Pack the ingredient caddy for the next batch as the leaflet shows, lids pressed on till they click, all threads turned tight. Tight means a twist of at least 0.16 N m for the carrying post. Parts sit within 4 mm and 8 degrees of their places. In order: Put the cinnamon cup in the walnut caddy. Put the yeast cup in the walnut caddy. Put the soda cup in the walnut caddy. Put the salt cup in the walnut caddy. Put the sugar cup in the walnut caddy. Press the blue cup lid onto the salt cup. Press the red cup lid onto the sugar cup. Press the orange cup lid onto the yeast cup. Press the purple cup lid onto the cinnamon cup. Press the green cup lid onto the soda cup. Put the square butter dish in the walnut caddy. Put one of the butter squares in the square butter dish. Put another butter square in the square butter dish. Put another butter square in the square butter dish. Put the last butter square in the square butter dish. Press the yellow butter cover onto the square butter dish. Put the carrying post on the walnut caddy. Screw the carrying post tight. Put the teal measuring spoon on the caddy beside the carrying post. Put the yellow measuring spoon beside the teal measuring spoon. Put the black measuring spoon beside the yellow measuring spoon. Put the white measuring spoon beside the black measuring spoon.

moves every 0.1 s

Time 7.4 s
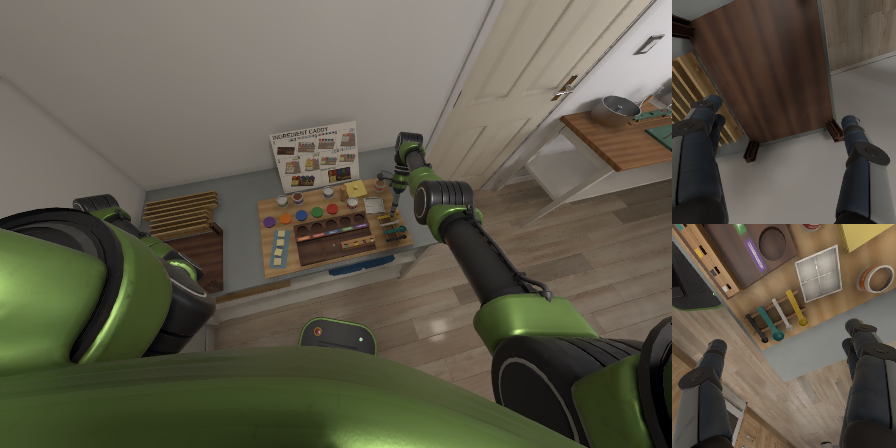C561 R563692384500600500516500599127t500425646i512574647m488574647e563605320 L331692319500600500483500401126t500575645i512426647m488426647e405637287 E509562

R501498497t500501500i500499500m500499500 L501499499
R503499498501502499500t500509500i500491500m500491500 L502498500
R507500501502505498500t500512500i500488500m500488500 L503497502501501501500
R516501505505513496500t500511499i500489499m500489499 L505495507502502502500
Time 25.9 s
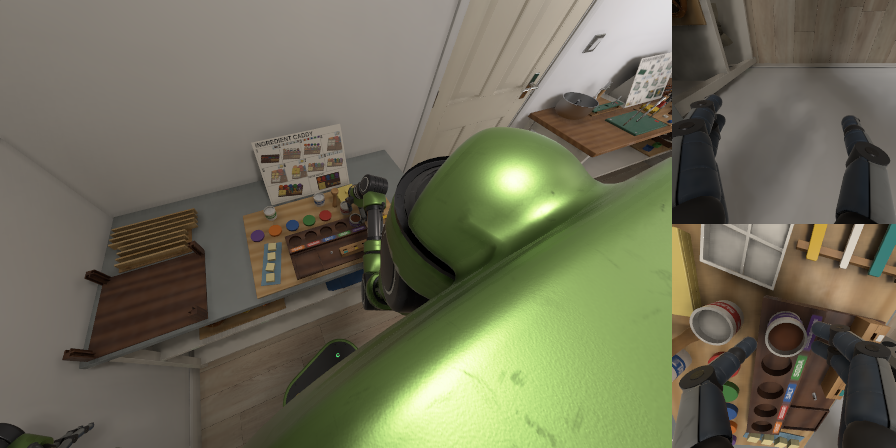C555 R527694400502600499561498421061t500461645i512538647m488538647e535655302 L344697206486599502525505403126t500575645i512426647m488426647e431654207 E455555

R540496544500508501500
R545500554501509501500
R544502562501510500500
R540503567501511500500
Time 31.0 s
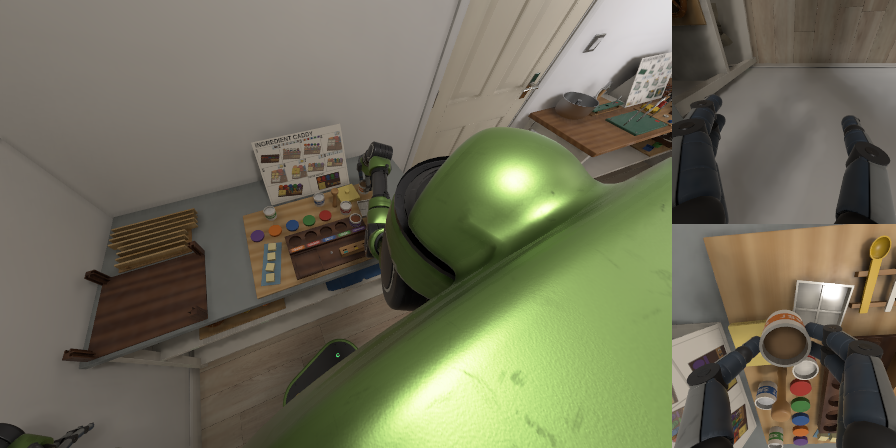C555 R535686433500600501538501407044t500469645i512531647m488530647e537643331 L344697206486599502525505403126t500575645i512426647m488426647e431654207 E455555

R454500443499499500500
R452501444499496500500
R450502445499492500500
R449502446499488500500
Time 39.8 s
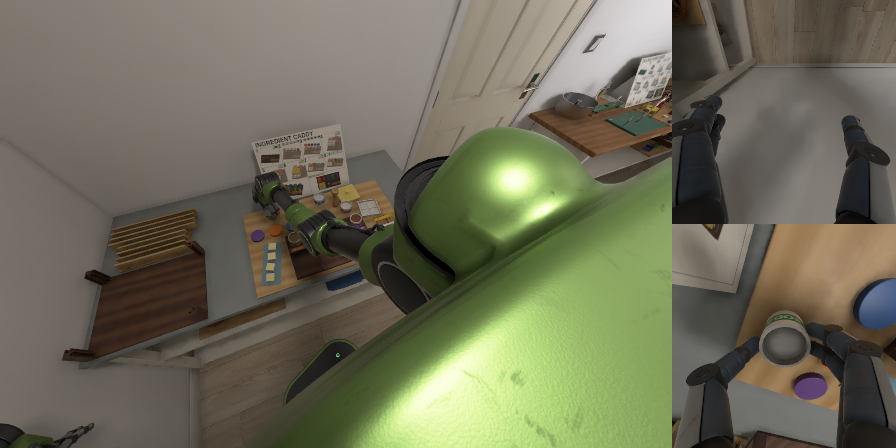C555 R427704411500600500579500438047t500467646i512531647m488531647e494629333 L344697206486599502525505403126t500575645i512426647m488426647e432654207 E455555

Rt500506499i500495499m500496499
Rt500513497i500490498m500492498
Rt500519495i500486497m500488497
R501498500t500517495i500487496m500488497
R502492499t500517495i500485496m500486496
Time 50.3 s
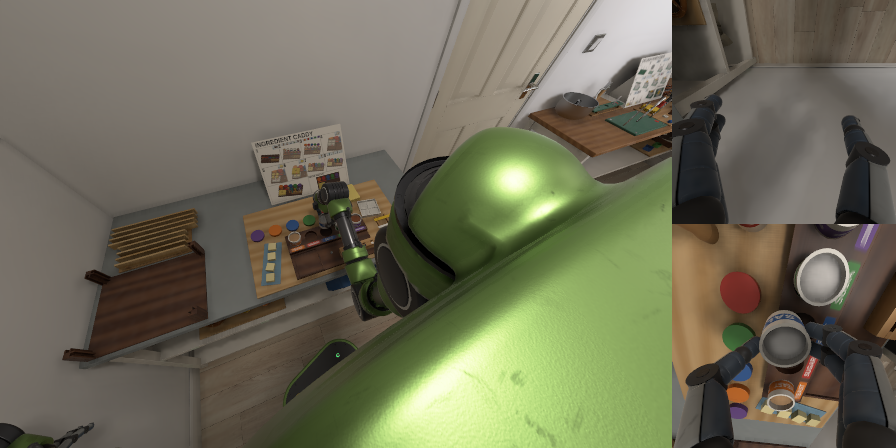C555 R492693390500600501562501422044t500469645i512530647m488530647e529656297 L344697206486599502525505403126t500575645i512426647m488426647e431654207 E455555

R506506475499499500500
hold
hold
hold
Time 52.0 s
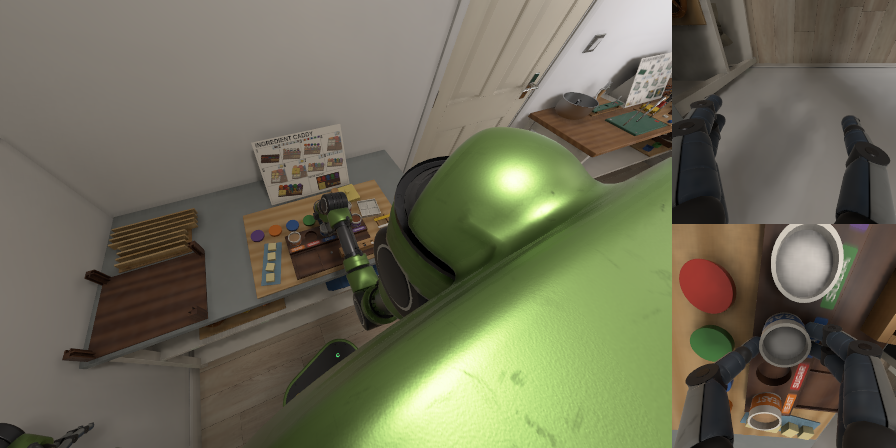C555 R493702385502600498562497422044t500469645i512530647m488530647e531657292 L344697206486599502525505403126t500575645i512426647m488426647e431654207 E455555

hold
R500500499
hold
Rt500508499i500493499m500493499
R501499499t500499500i500499500m500500501
Rt500499500i500501500m500502500
Rt500498500i500503500m500503500
Rt500497500i500504500m500504500
R501498500t500494500i500507500m500507500
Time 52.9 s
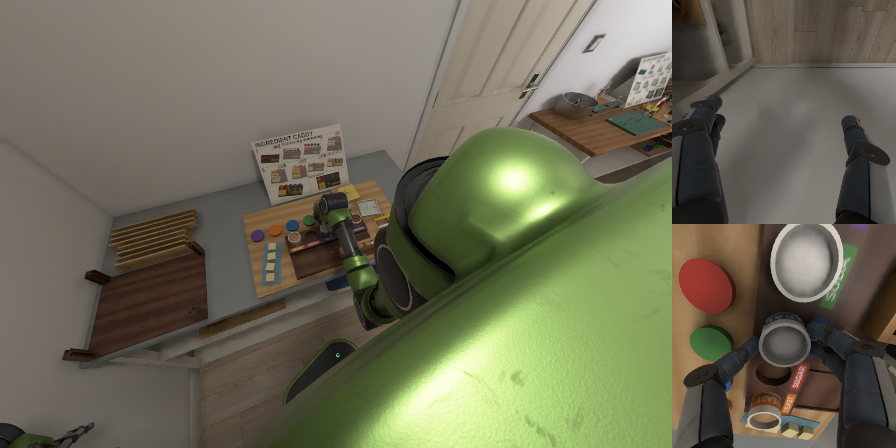C555 R493702385502600498562497422051t500466645i512533647m488533647e531657291 L344697206486599502525505403126t500575645i512426647m488426647e431654207 E455555

R501494500t500494501
R501487500i500503500
R502477502500496500500t500499500
R504465505500488500500
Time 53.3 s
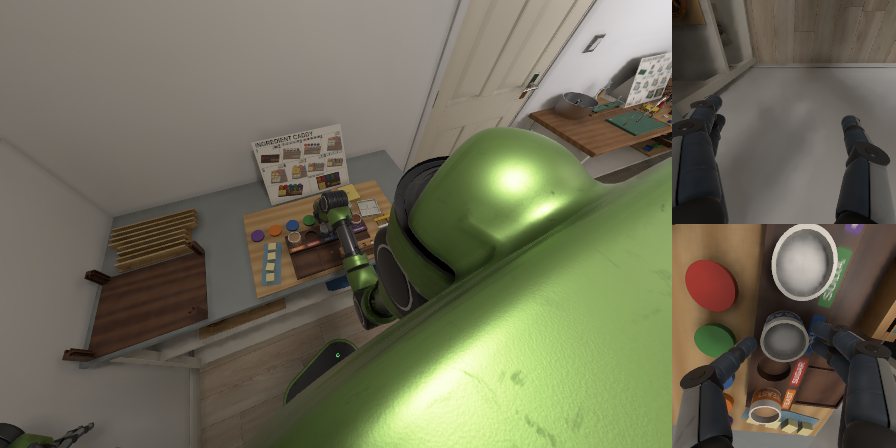C555 R493698385502600498563497422061t500460646i512538647m488538647e531657292 L344697206486599502525505403126t500575645i512426647m488426647e431654207 E455555

R512464517500478501500
R524473533500468501500
R535489549500460501500
R542504560500454501500
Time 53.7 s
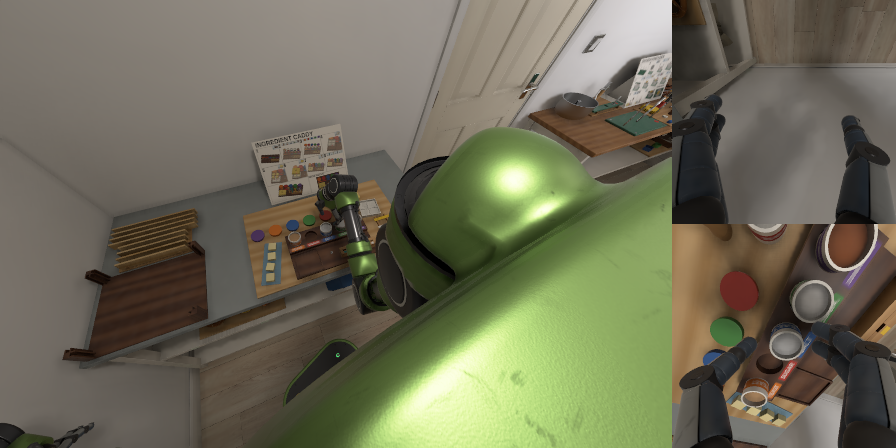C555 R499689394503600499583497445061t500461645i512538647m488538647e530655303 L344697207486599502525506403126t500575645i512426647m488426647e431654207 E455555

R544513563500453502500
R543517561501454502500
R535516550501461503500
R525515534501472502500
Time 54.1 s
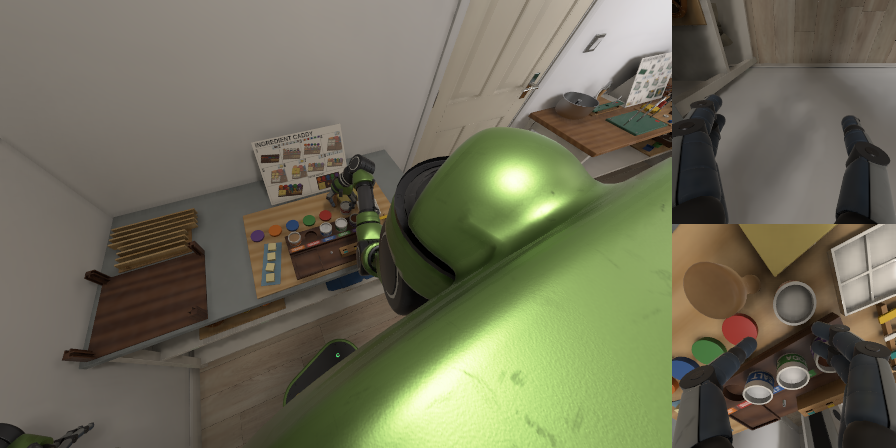C555 R512695413501600500600499492061t500461645i512538647m488538647e533646325 L344697206486599502525505403126t500575645i512426647m488426647e431654207 E455555

R514512519501483501500
hold
hold
R501500500500499500500
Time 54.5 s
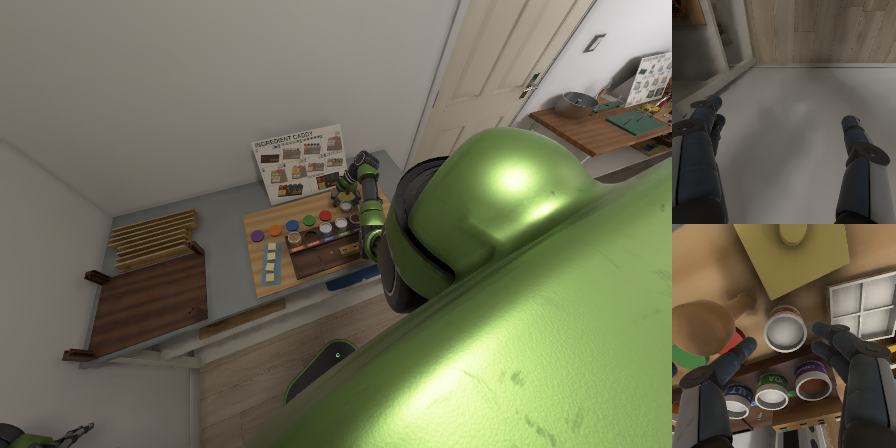C555 R515698418500600500600500507061t500461645i512538647m488538647e534642332 L344697206486599502525505403126t500575645i512426647m488426647e431654207 E455555

hold
hold
hold
R501505500
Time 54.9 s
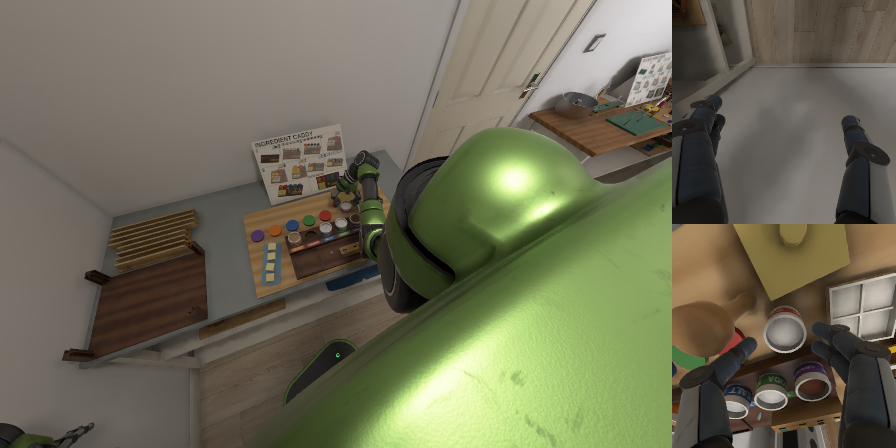C555 R515698418500600500600500507061t500461645i512538647m488538647e534641333 L344697206486599502525505403126t500575645i512426647m488426647e431654207 E455555

R501511500
R501517500
R501518499
R500513499
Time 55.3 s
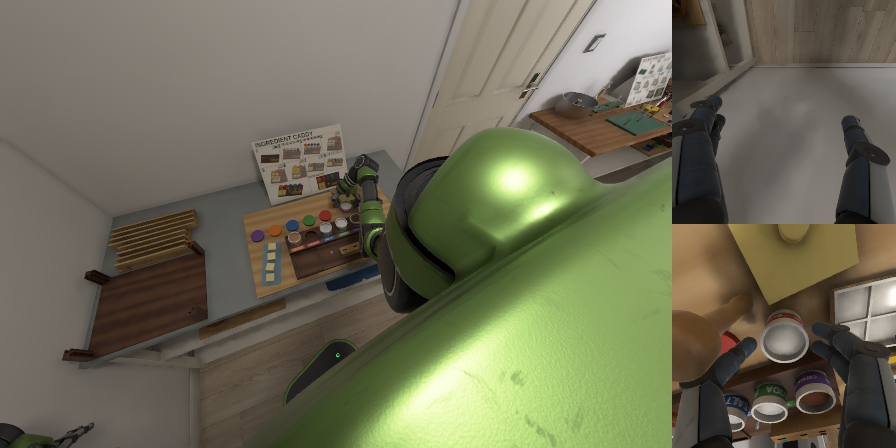C555 R516703418500600500600500507061t500461645i512538647m488538647e534641333 L344697206486599502525505403126t500575645i512426647m488426647e431654207 E455555

hold
hold
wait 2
Rt500505501i500495500m500495500
hold
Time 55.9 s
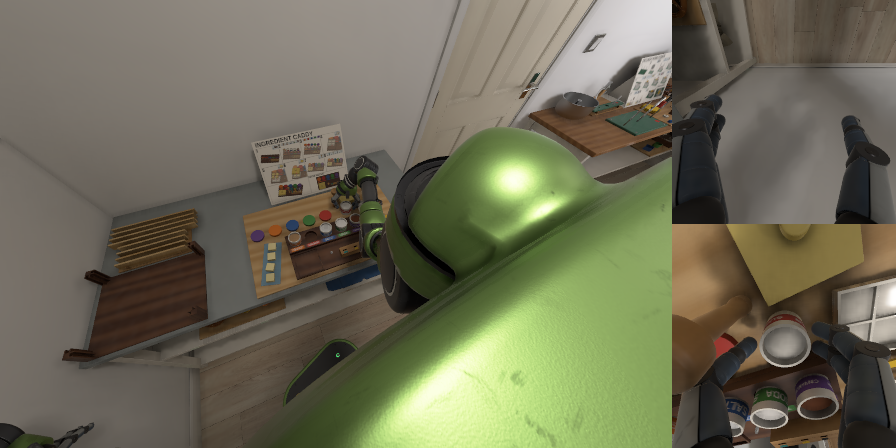C555 R515704418500600500600500507059t500462645i512537647m488538647e534641333 L344697206486599502525505403126t500575645i512426647m488426647e431654207 E455555

R501499499t500505500i500495500m500495500
Rt500505500i500494500m500495500
Rt500506500i500494500m500495500
Rt500501500i500494500m500494500
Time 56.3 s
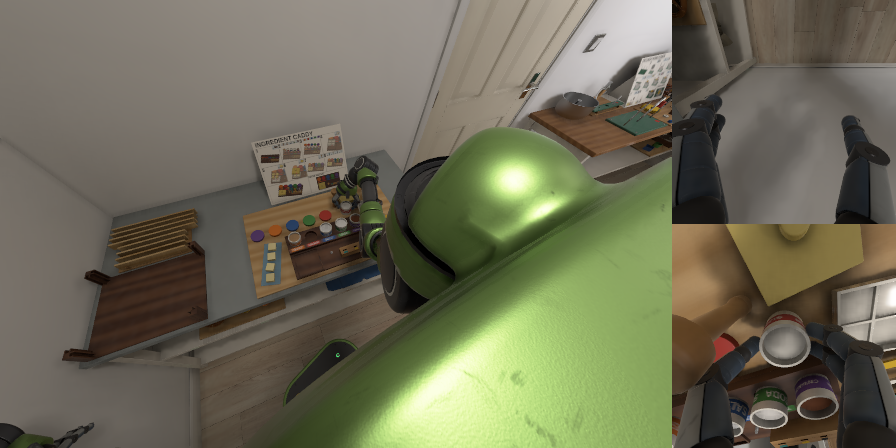C555 R516704418500600500600500507047t500467646i512531647m488531647e534641333 L344697206486599502525505403126t500575645i512426647m488426647e431654207 E455555

Rt500503499i500497499m500498499
Rt500510497i500493498m500493498
Rt500517495i500489497m500490497
Rt500518495i500487497m500487497
R500495499i500486496
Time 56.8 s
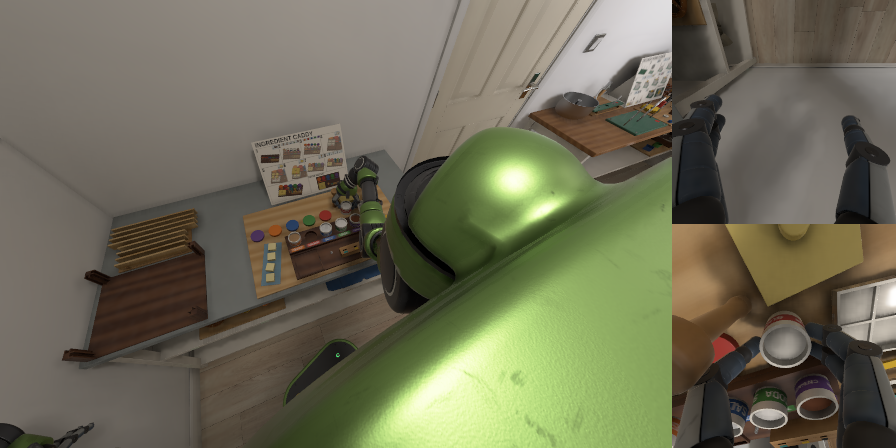C555 R516704418500600500600500507045t500469645i512530647m488531646e534641333 L344697206486599502525505403126t500575645i512426647m488426647e431654207 E455555

R500488499
R496476494
R488464487i500486497
R477459475
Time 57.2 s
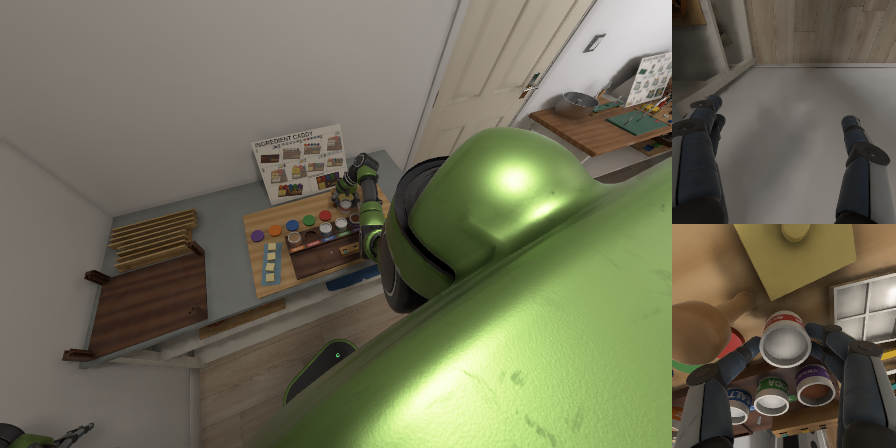C555 R514699417500600500600500507045t500469645i512530647m488531646e534642331 L344697206486599502525505403126t500575645i512426647m488426647e431654207 E455555

R467461465
R459468456500503500500
R455475452500509500500
R453480449500516500500
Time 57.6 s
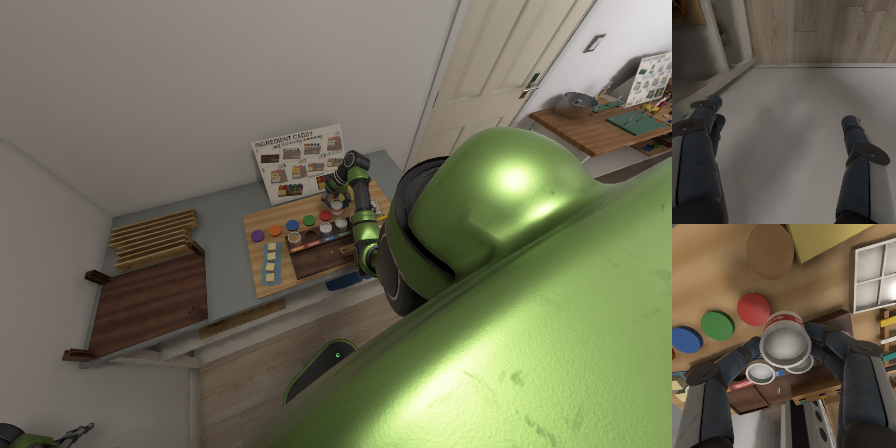C555 R502687405500600501600500504045t500469645i512530647m488531646e530648321 L344697206486599502525505403126t500575645i512426647m488426647e431654207 E455555

R452482449499523500500
R451486449499528501500
R451492449500530501500
R456505454500530501500
